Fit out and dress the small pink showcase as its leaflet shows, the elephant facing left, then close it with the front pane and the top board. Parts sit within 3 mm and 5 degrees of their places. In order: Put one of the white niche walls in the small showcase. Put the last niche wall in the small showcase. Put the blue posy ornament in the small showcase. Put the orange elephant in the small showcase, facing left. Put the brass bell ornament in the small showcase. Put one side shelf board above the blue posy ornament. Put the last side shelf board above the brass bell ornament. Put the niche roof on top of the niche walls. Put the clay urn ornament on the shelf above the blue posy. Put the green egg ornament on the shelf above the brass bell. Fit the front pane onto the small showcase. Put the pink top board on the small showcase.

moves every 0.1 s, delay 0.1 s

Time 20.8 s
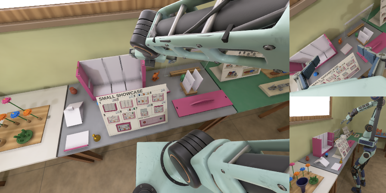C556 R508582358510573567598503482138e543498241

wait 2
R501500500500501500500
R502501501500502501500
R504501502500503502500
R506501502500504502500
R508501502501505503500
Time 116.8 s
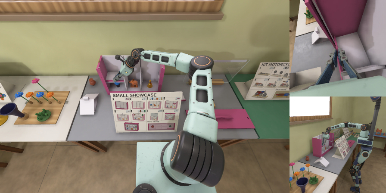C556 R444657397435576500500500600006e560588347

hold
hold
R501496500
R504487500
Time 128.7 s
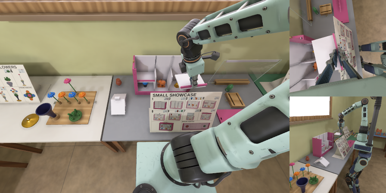C556 R561613347537593505514499401006e566503275

hold
hold
hold
hold
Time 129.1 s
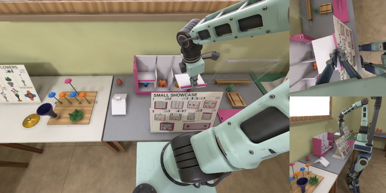C556 R561613347537593505514499401006e565503275

hold
R499501509
R497502519501500500500
R495508529502500500500
R495515534502501499500
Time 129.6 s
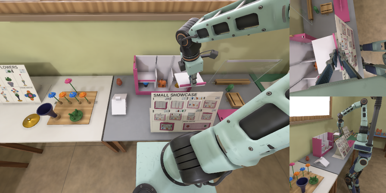C556 R560614351537593505514500401006e566504279

R495524536502502500500e514523546
R495530536501503500500e515528548
R497530537501505500500e510531548
R499527538500506500500e505532543
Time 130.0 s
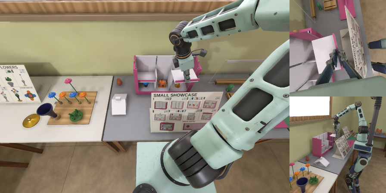C556 R558624367538593504511500401006e571514299

R502525538500505501500e503531538
R504522537501504501500e502529532
R505520534
R506517531502502500500
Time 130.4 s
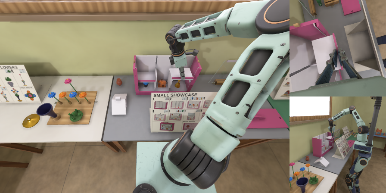C556 R559636385537593500502499400006e573531320

R505513523
R503509516
R502504508501500500500
hold
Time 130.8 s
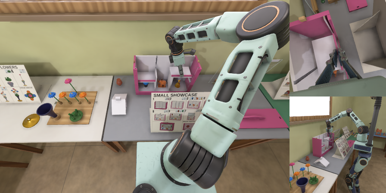C556 R560641394537593500500500400006e572537325

R500499500
hold
hold
hold
hold
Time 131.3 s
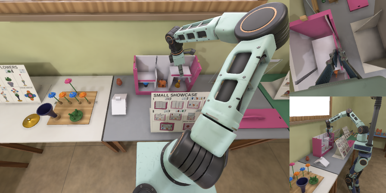C556 R560641395537593500500500400006e572536325

R501500501
R503501503
R504501503500500499500
R504501504
R504501504
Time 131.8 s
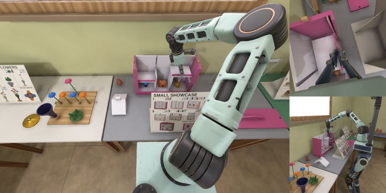C556 R562642396538593500500500400006e572537326

R504502503
R504502502
R505501502
R506501501
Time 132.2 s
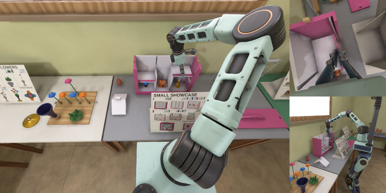C556 R563642397538593500500500400006e572538326

R506501500
R505501500
R504501500
R503502500
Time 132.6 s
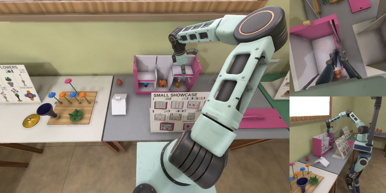C556 R566643397538593500500500400006e573538326

R501503500
R500504500
R500505500
R500506500
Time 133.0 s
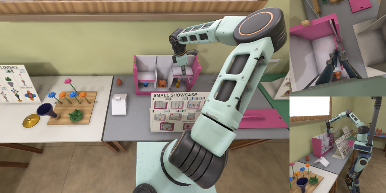C556 R567645397538593500500500400006e574539326

R500506500
R499505500
R499505500
R500505500
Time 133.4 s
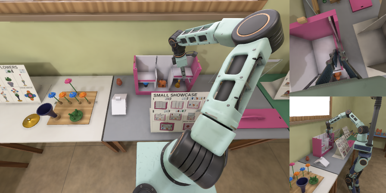C556 R566647397538593500500500400006e573540327

R500505500
R500505500e503505501
R500506500
R500506500
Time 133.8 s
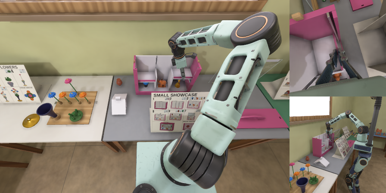C556 R566650397538593500500500400006e574542328

R500505500
R500505500
R500505500
R500505500
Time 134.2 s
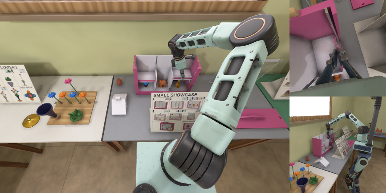C556 R566652397538593500500500400006e574544329

R500505500
R500505500
R500505500
R500505500
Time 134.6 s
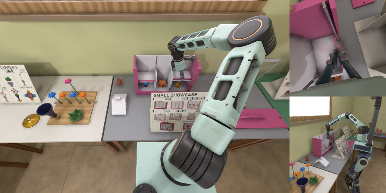C556 R566654397538593500500500400006e574545329

R500506500
R500505500
R500505500
R500504500
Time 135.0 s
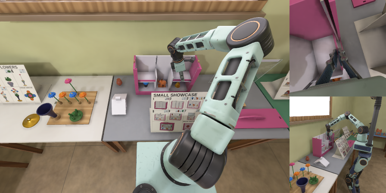C556 R566657397538593500500500400006e574546330

R500504500
R500504500
R500500500
hold
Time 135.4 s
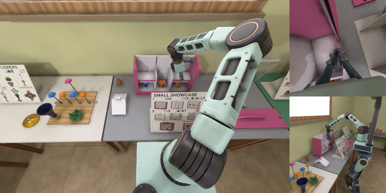C556 R567658398538593501500501400006e574547331

hold
hold
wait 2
R500500500500500500511
hold
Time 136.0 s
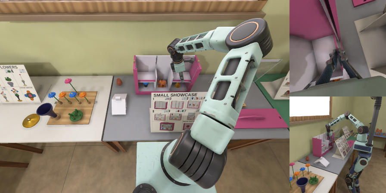C556 R566658397538593500500500400006e574547331

hold
hold
R500499500
R498490500
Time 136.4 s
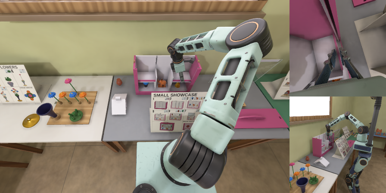C556 R566658397538593500500500400017e574547331

R497481500500499500500
R497483500500494499500
R499491500500487499500
R499497500500483499500
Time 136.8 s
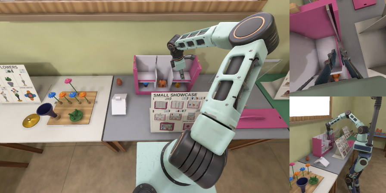C556 R565652397538592503507501400017e574543329

R499497500500482499500
R497497500501482499500
R498496500501482498500e507492489
R497495500501481498500
